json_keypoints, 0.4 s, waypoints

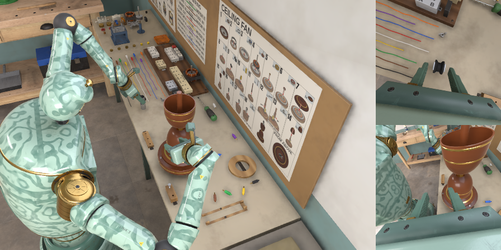R 454 -120 265, -15 86 -49, 99 17 0, 48. L 460 406 69, 48 6 -87, 13 -99 0, 50. Base. Camera 212 -854 1103, 27 67 -70, 93 -38 -1
{"right": {"points": [471.3, -223.5, 323.9, 420.2, -126.1, 265.1, 487.4, -114.8, 264.8]}, "left": {"points": [402.1, 399.1, 174.1, 464.9, 371.7, 69.6, 455.6, 441.0, 69.2]}, "base": [0.0, 0.0, 0.000]}

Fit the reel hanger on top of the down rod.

{"right": {"points": [471.6, -223.8, 323.3, 420.4, -126.3, 264.6, 487.6, -115.0, 264.4]}, "left": {"points": [408.4, 400.1, 160.8, 471.4, 372.8, 56.4, 462.1, 442.1, 56.0]}}
